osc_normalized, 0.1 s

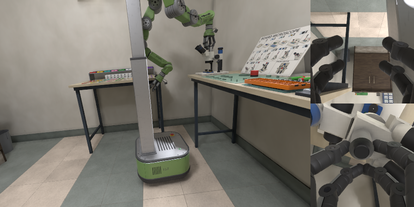R 526 130 1054, 0 0 -100, -94 -33 0, 25, tips 18 -21 146, 18 20 146, -18 6 146, -18 -4 146. L -12 205 732, -67 8 -74, -11 -99 0, 50, tips 18 33 147, 18 -33 147, -18 -33 147, -18 33 147. Base. Camera -150 -1167 943, 11 96 -26, 99 -14 -8

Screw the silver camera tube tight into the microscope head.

[0.000, 0.000, 0.000, 0.000, 0.000, 0.000, 0.87, 0.000, 0.018, -0.011, 0.000, -0.022, -0.021, 0.000, -0.020, -0.026, 0.000, 0.022, -0.024, 0.000, 0.000, 0.000, 0.000, 0.000, 0.000, 0.20, 0.000, 0.000, 0.000, 0.000, 0.000, 0.000, 0.000, 0.000, 0.000, 0.000, 0.000, 0.000, 0.000, 0.000, 0.000]
